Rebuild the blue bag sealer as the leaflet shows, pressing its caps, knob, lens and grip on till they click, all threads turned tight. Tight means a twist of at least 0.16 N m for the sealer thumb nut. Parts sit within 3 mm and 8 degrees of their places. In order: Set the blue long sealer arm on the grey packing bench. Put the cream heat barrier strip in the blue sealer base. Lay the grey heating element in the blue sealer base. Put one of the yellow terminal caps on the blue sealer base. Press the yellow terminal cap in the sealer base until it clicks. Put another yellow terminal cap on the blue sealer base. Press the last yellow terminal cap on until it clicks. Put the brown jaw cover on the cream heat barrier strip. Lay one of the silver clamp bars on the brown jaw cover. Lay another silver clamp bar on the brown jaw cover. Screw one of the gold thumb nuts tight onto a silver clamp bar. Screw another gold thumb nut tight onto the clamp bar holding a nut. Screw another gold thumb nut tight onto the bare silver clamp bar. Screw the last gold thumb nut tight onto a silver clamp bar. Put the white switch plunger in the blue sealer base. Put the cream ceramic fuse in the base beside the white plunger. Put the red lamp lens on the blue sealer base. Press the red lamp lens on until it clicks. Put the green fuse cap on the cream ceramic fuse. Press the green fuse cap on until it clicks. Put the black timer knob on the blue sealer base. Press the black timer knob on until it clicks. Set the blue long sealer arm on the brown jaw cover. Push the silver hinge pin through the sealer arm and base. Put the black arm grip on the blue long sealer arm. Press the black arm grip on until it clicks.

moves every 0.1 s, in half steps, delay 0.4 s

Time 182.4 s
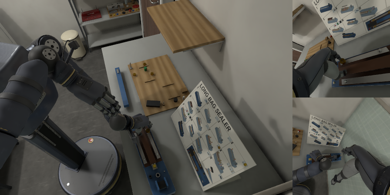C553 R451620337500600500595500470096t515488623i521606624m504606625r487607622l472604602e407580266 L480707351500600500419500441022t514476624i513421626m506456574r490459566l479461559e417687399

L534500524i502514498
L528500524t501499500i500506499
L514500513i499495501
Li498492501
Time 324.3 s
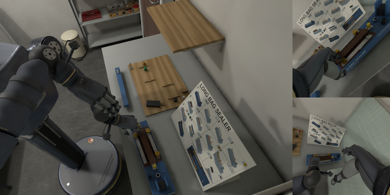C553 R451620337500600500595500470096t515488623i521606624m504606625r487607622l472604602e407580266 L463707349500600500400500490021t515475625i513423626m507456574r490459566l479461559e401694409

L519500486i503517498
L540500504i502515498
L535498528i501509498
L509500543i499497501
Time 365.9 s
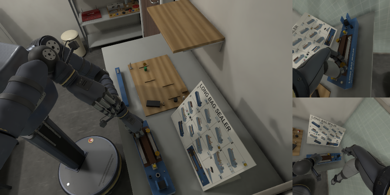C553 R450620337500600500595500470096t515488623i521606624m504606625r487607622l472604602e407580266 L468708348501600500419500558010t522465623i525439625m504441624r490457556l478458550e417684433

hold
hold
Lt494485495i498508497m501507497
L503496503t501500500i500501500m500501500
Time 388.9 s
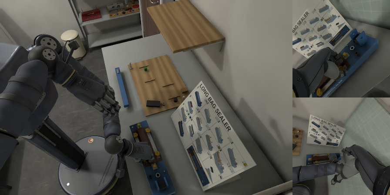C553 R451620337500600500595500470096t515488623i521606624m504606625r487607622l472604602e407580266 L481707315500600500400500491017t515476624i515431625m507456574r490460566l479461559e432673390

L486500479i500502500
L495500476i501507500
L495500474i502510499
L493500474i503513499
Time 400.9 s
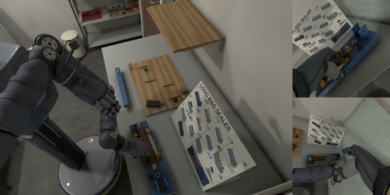C553 R451620337500600500595500470096t515488623i521606624m504606625r487607622l472604602e407580266 L475707318501600500400501491022t515476624i513422626m507456574r490460566l479461559e431675393

L518498481i503518498
L539498498i502517497
L530490513i501510498
L508484520i499496501
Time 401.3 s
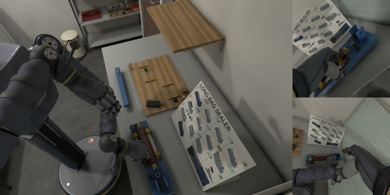C553 R451620338500600500595500470096t515488623i521606624m504606625r487607622l472604602e407580266 L475707314500600500400500491021t515476624i515424626m507456574r490460566l479461559e430674389

L496480518i499492502e509498516
L494478511i499492501e510496512
L495484505
hold
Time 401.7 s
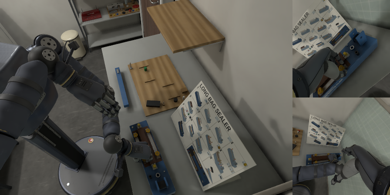C553 R451620337500600500595500470096t515488623i521606624m504606625r487607622l472604602e407580266 L480705315500600500400500492013t515476624i516439624m507456574r490460566l479461559e432673390

hold
hold
Li500499501
Lt500504501i500494502m499500504
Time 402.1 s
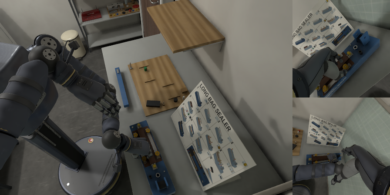C553 R451620337500600500595500470096t515488623i521606624m504606625r487607622l472604602e407580266 L479702317500600500400500492017t515476624i515431625m507456574r490460566l479461559e434672392

Lt500515502i500482502m499497520
Lt500527501i503476501m498477542
Lt500530498i506473498m499446544
Lt500522497i506481497m500447527
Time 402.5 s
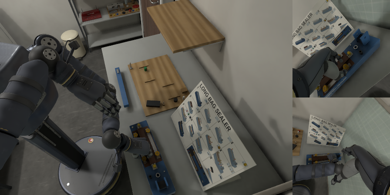C553 R451620337500600500595500470096t515488623i521606624m504606625r487607622l472604602e407580266 L479702317500600500400500492019t515477624i515429626m506457575r490460566l479461559e434672392

Li505490497m502462506
Lm502483500
hold
Lt500496501i501507501m500506500
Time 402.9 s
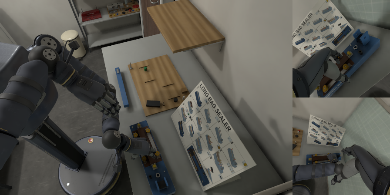C553 R451620337500600500595500470096t515488623i521606624m504606625r487607622l472604602e407580266 L479702317500600500400500492090t515509624i521398625m505410626r490460566l479461559e434672392

L498500500t500487502i501517502m500512500
L498500498t500484501i500515501m500511500
Lt500487500i500512500m500512500
L500502500t500490500i500510500m500512500
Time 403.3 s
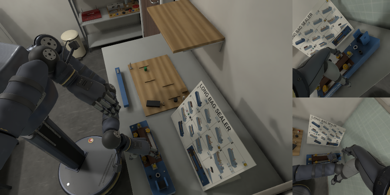C553 R451620337500600500595500470096t515488623i521606624m504606625r487607622l472604602e407580266 L479702317500600500400500492096t515511623i523396624m506396626r490460566l479461559e434672392

Lt500487500i500511500m500512500
L500502502t500487500i500512500m500512500
L500502500t500489500i500512500m500512500
Lt500491500i500506500m500511500
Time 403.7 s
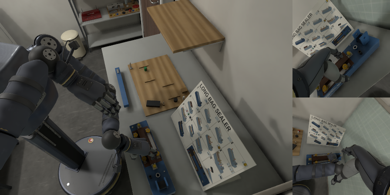C553 R451620337500600500595500470096t515488623i521606624m504606625r487607622l472604602e407580266 L479702317500600500400500492068t515495624i524414626m506410626r490460566l479461559e434672391

L498502500t500498500i500504500m500506500
L498502500t500497500m500503500
L500504500t500498499i500503499m500502499
L500504500t501490498i499505499m500506498r500500498l500500498
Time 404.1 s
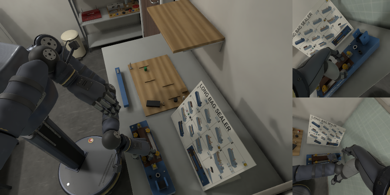C553 R451620337500600500595500470096t515488623i521606624m504606625r487607622l472604602e407580266 L479703317500600500400500492039t515481625i524428626m506426626r490460566l479461559e433672392

L500506500t500499500i500499500m501500500r499500500l500500501
L500506500m500498501r500500501l500500501
L500508502m500497501r500500501l500500501
L500510502t500501500
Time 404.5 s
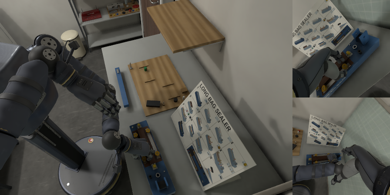C553 R451620337500600500595500470096t515488623i521606624m504606625r487607622l472604602e407580266 L479704317500600500400500492027t515475624i524433625m506432625r490460566l479461559e433673392

L500510500
L500508500
L498506500
L500506500
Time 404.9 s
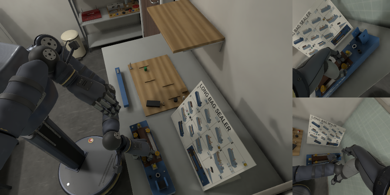C553 R451620337500600500595500470096t515488623i521606624m504606625r487607622l472604602e407580266 L479705317500600500400500492030t515476624i524430625m506431625r490460566l479461560e433673392

hold
hold
hold
hold
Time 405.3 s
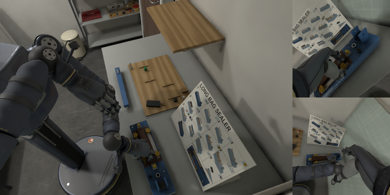C553 R451620337500600500595500470096t515488623i521606624m504606625r487607622l472604602e407580266 L479707317500600500400500492030t515476624i524430625m506431625r490460566l479461560e432674392

hold
L498500500t500496500i500505500m500505500
hold
Lt500496500i500505500m500505500
Lt500496500i500505500m500505500
Li500505500m500505500
Lt500497500i500505500m500501500
L500500502500502500500t500501500i500501500m500502499
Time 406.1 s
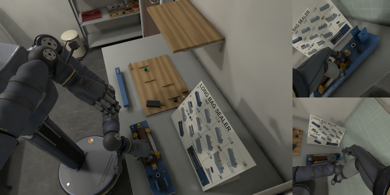C553 R451620337500600500595500470096t515488623i521606624m504606625r487607622l472604602e407580266 L479707317500600500400500492023t515472624i524435625m506435625r490460566l479461560e432674392

L498500502500516500500t501489497i499505498m500507497r500500499l500500499
L498500502500530500500t502478492i498510496m499512495r500500497l501500497
L500500502500536500500t501478492i498512496m499512495
L500498502500538502500t500481493i498511496m499511495r500500497l501499497
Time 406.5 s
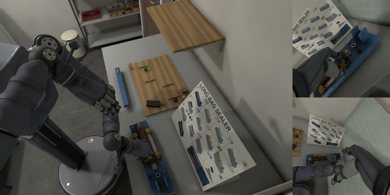C553 R451620337500600500595500470096t515488623i521606624m504606625r487607622l472604602e407580266 L479707317500600500400500492017t515470624i524439626m506437626r490460566l479461560e432674392

L500498502500538502500t499479492i498512495m500511495r500500497
L502498502500538500500t498476490i498514494m500512494r500500497l500500498e514492538
L502498502498538500500t497473489i497516494m500513494r500500497l500500498
L502498502498538500500r500500497l500500498
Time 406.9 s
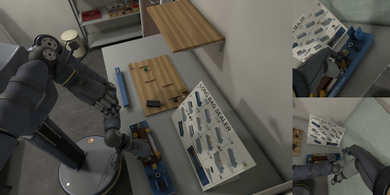C553 R451620337500600500595500470096t515488623i521606624m504606625r487607622l472604602e407580266 L479707317500600500401500513014t518468624i524439625m506439625r490460563l479461557e434674399

L500498500500538500500l500499498
L500498500500536500500t495473488r500499498l500499498
L500498500498524500500
hold
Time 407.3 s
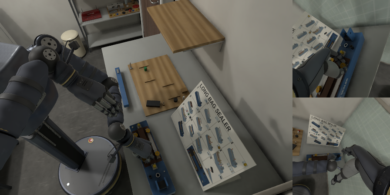C553 R451620337500600500595500470096t515488623i521606624m504606625r487607622l472604602e407580266 L479707317500600500408500540013t520467624i524439625m506440625r490460560l479460554e437672406

Lm499511495r500499499l500499499
hold
hold
Lt498474489r499499499
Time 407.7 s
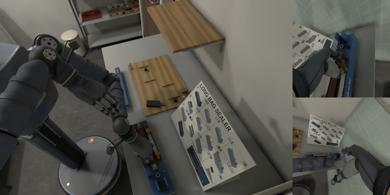C553 R451620337500600500595500470096t515488623i521606624m504606625r487607622l472604602e407580266 L479707318500600500418500558013t517467624i523438625m506441625r490459558l478459552e438671409

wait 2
Lt498486495i499509497m500506497
Lt501500500i500500501m500501500r501500500
Lt500501500i500498500m500498500
Lt500502500i500497500m500497500
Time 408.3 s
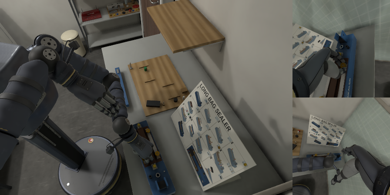C553 R451620337500600500595500470096t515488623i521606624m504606625r487607622l472604602e407580266 L479707317500600499418501558016t517469624i523437626m505440625r490458556l478458551e438671409

Lt499503500i500496500m500496500
L500500500t499505500i500495500m500493500r499501502l500501501
Lm501494500r500503503l500500503
Lt499503500i500499499r500501506l500501504
Lr500501504
Lr500500503l501503504
L500500500502494500500r500500502l501502503
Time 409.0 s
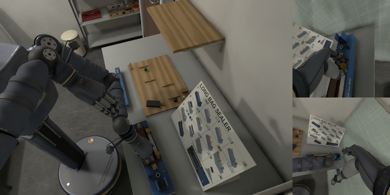C553 R451620337500600500595500470096t515488623i521606624m504606625r487607622l472604602e407580266 L479707317500600499418500558023t516472624i523433626m505435625r490458557l478458551e438671409

L500500500502486500500r500500502l501501503
L498500498500478500500r500500502
L498500500500470500500r500500502
L498500500500466500500l500500501e493504476
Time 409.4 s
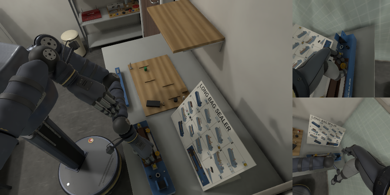C553 R451620337500600500595500470096t515488623i521606624m504606625r487607622l472604602e407580266 L479707317500600500418500558029t515475624i523432625m506432625r490460563l478461557e438671409

L500500500500464500500
L500500500500464500500
L498500500500464500500
L498500498500464500500
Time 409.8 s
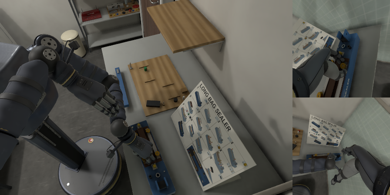C553 R451620337500600500595500470096t515488623i521606624m504606625r487607622l472604602e407580266 L479707317500600500409500542029t515475624i523432625m506432625r490460565l479461559e436673405

L498500498500464500500
L500500500502468500500
L500500500502472500500
L500500500500482498500
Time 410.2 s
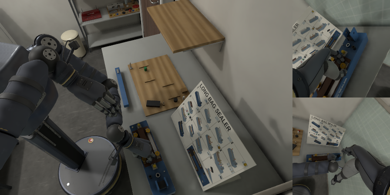C553 R451620337500600500595500470096t515488623i521606624m504606625r487607622l472604602e407580266 L479707317500600499401500516029t515475624i523432625m506432625r490460566l479461559e434674398

L500500500500492498500
hold
hold
Lt500496500i500504500m500504500
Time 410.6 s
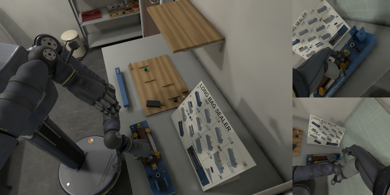C553 R451620337500600500595500470096t515488623i521606624m504606625r487607622l472604602e407580266 L479707317500600500400500494029t515475624i523432625m506432625r490460566l479461559e432674392

hold
Li500504500m500504500
Lt500497500i500504500m500505500
Lt499497500i500504500
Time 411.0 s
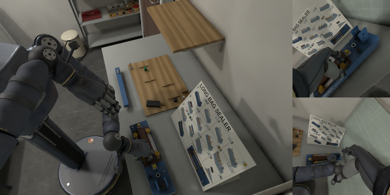C553 R451620337500600500595500470096t515488623i521606624m504606625r487607622l472604602e407580266 L479707317500600500400500492027t515475624i523433625m506433625r490460566l479461559e432674392

Lt499497500i500504500m501500500
L498498500t500501500i501500500m500501499
L498498502500508502500t501488496i499505498m500507497r500500499l500500499
L498500502500514502500t502477492i498510496m499513495r500500497l501500497
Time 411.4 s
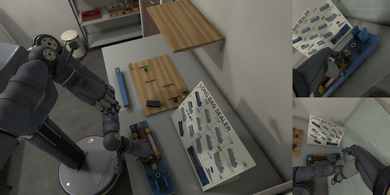C553 R451620337500600500595500470096t515488623i521606624m504606625r487607622l472604602e407580266 L479707317500600500400500492019t516471624i523437625m506437625r490460566l479461559e432674392

L498500502500518500500t502480493m499512495
L498498502500518500500t502478492i498511496m499512495r500500497l501499497
L500498502500518500500t501479492r500500497l500500497
L500498502500518500500t501476490i498514495m500513494l500500498e510496521
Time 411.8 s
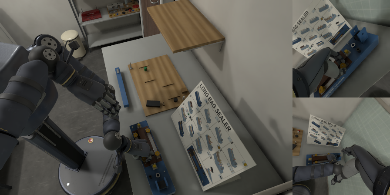C553 R451620337500600500595500470096t515488623i521606624m504606625r487607622l472604602e407580266 L479707317499600500400499497014t516468623i523439625m506438625r490460564l479461558e432674393

L500498502500518500500t500472488i498515494m500514493r500500497l500500498
L500498502500518500500t500470486i497517493m500516492l500499498
L500498500498518500500r499499497l500499498
L500498502498518500500l500499498
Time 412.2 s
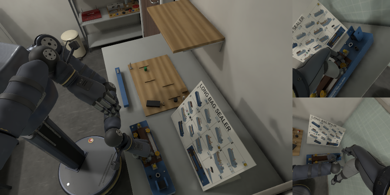C553 R451620337500600500595500470096t515488623i521606624m504606625r487607622l472604602e407580266 L479707317500600500401500510013t518467623i523439625m505439625r491460561l479461555e434674397

L500498502500518500500t498470486
L502498502500518500500t497470486r500499499l500499499
L502498502500518500500
L502498502500518500500
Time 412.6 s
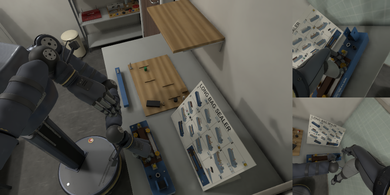C553 R451620337500600500595500470096t515488623i521606624m504606625r487607622l472604602e407580266 L479707317500600500403500523013t519467623i522439625m506440625r490459557l479460552e435674401

L502498502500518500500t494470486m500514493r500498499
L500498502500518500500
L500498502500520500500
L500498502500520500500t492470485i499517493l500499500
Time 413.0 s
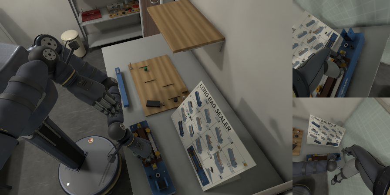C553 R451620337500600500595500470096t515488623i521606624m504606625r487607622l472604602e407580266 L479707317500600500407500536012t521467623i522439625m506440624r490459557l478459551e436673404

L500498502500518500500
L500498500500518500500t491470486
L502498500500520500500
L502498500498518502500t490470486i498516494
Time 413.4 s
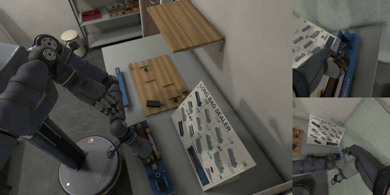C553 R451620337500600500595500470096t515488623i521606624m504606625r487607622l472604602e407580266 L479707318500600500412500548013t521467623i523439625m507440625r490457556l478458551e437672407

L500498502498512500500
L500498502500504500500e507492508
Lt489470485i497515494
hold
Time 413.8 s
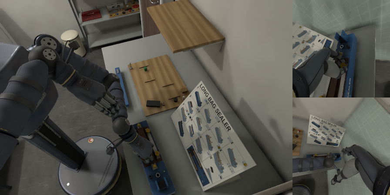C553 R451620337500600500595500470096t515488623i521606624m504606625r487607622l472604602e407580266 L479707317500600500419500559012t521467623i524439625m507440625r490457556l478458551e438671409

hold
Lt494484495i498507498m499507497
Lt501500500i500501500m500501500
Lt500502500i500499500m500499500
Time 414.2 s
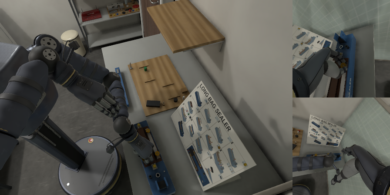C553 R451620337500600500595500470096t515488623i521606624m504606625r487607622l472604602e407580266 L479707318500600500420500560013t520467623i525439625m507440625r490457556l478458551e439670410

Lt500502500i500498500m501497500
L500500500t499503500i500497500m500496500
Lt497505500i500494500m500493500r500501502l500501501
Lt495506500i499495500r500503503l501502505
